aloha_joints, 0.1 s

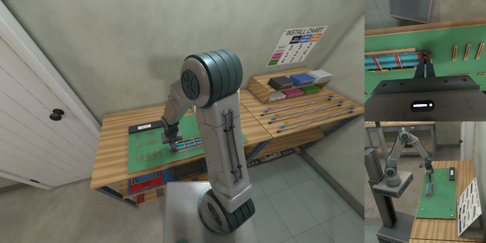R joints -28 24 5 130 -4 26 21, 379 200 72, 0 0 -100, -25 97 0, 5. Torso joints 551. Base. Camera 2 149 720, 66 -1 -75, -2 -100 0
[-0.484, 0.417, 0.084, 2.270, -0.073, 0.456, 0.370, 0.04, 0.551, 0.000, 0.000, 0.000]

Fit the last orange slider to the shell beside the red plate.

[-0.527, 0.427, 0.053, 2.266, -0.105, 0.458, 0.413, 0.00, 0.551, 0.000, 0.000, 0.000]
